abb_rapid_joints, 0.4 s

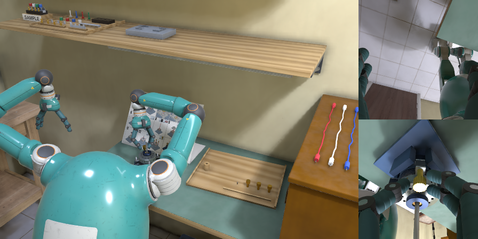R joints 132 43 -81 90 -59 103 -51, 431 -40 979, -26 -16 -95, 61 -79 -4, 22, tips 0 -20 145, 12 19 146, -12 19 146. L joints 127 109 -57 122 -51 115 -37, 320 341 1094, 0 0 -100, 0 -100 0, 126, tips 0 75 145, 12 -74 147, -12 -74 147. Torso joints 378. Camera -834 -500 1815, 86 20 -46, 22 -98 0
T_ROB_R: MoveAbsJ [131.8,43.4,-81.3,90.3,-58.7,103.0,-51.3], vmax, fine, tool0;
T_ROB_R: g_MoveTo 22.0;
T_ROB_R: Set_thumb [0.0,-19.9,145.4];
T_ROB_R: Set_index [11.5,19.4,146.3];
T_ROB_R: Set_middle [-11.5,19.2,146.3];
T_ROB_L: MoveAbsJ [126.9,109.1,-56.7,121.8,-51.5,114.9,-37.4], vmax, fine, tool0;
T_ROB_L: g_MoveTo 126.1;
T_ROB_L: Set_thumb [0.0,75.1,145.4];
T_ROB_L: Set_index [11.5,-74.0,146.6];
T_ROB_L: Set_middle [-11.5,-74.0,146.6];
Set_torso [378.3];

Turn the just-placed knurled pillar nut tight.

T_ROB_R: MoveAbsJ [129.8,43.2,-78.7,90.3,-59.9,104.9,-103.7], vmax, fine, tool0;
T_ROB_R: g_MoveTo 8.9;
T_ROB_R: Set_thumb [0.0,-12.1,145.4];
T_ROB_R: Set_index [11.5,13.4,146.3];
T_ROB_R: Set_middle [-11.5,13.0,146.3];
T_ROB_L: MoveAbsJ [126.8,109.1,-56.8,121.8,-51.5,114.8,-37.5], vmax, fine, tool0;
